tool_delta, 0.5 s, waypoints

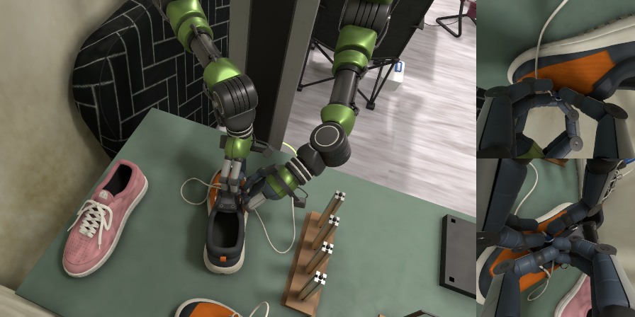R 20 698 370, -9 70 -71, -35 -69 -64, 0, tips 0 -4 129, 12 4 131, -12 4 131. L 46 706 370, -65 76 10, -40 -23 -88, 8, tips 0 13 129, 12 -12 130, -12 -12 130. Base. Camera 790, 4 83 56, 100 -4 0

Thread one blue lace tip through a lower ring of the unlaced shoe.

R500500500t500503498i500497499m500499499 L500501502500500500492t500495500i500505500m500505500 B500500500
